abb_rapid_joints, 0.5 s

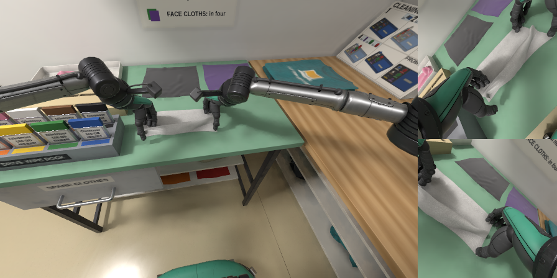R joints 91 45 -90 101 51 -58 59, 598 -111 817, 1 6 -100, 99 15 2, 71, tips 15 2 124, 21 88 125, 4 89 125, -13 88 122, -28 90 109. L joints 98 42 -94 98 70 -63 46, 565 100 825, -20 2 -98, -94 28 20, 57, tips 15 -10 125, 21 -83 125, 4 -83 126, -13 -83 122, -28 -86 109. Torso joints 179. Base. Head -10 38. Camera 173 -15 1218, 63 -14 -76, -17 -98 4
T_ROB_R: MoveAbsJ [91.5,45.4,-90.3,101.5,51.1,-58.1,59.1], vmax, fine, tool0;
T_ROB_R: g_MoveTo 71.1;
T_ROB_R: Set_thumb [14.9,2.4,124.4];
T_ROB_R: Set_index [21.4,87.7,125.2];
T_ROB_R: Set_middle [3.9,89.4,125.1];
T_ROB_R: Set_ring [-12.7,88.4,121.6];
T_ROB_R: Set_little [-27.7,90.5,108.6];
T_ROB_L: MoveAbsJ [98.4,42.1,-94.2,98.1,70.1,-63.4,45.6], vmax, fine, tool0;
T_ROB_L: g_MoveTo 57.1;
T_ROB_L: Set_thumb [14.6,-10.4,124.8];
T_ROB_L: Set_index [21.3,-82.6,125.4];
T_ROB_L: Set_middle [3.8,-82.5,125.8];
T_ROB_L: Set_ring [-12.8,-83.4,121.6];
T_ROB_L: Set_little [-27.5,-85.7,109.1];
Set_torso [178.9];
Set_base [0.0,0.0,0.0];
Set_head [-10.0,38.1];

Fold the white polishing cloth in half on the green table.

T_ROB_R: MoveAbsJ [94.5,40.0,-89.8,92.3,64.2,-62.3,49.4], vmax, fine, tool0;
T_ROB_R: g_MoveTo 54.0;
T_ROB_R: Set_thumb [15.1,12.2,124.3];
T_ROB_R: Set_index [21.4,79.3,125.2];
T_ROB_R: Set_middle [4.0,80.2,125.1];
T_ROB_R: Set_ring [-12.6,80.0,121.6];
T_ROB_R: Set_little [-27.6,82.4,109.6];
T_ROB_L: g_MoveTo 57.5;
T_ROB_L: Set_thumb [14.6,-10.2,124.8];
T_ROB_L: Set_index [21.3,-82.0,125.4];
T_ROB_L: Set_middle [3.9,-82.1,125.8];
T_ROB_L: Set_ring [-12.8,-83.6,121.7];
T_ROB_L: Set_little [-27.5,-85.9,109.1];
Set_base [-0.1,-0.2,0.0];
Set_head [-10.1,38.1];
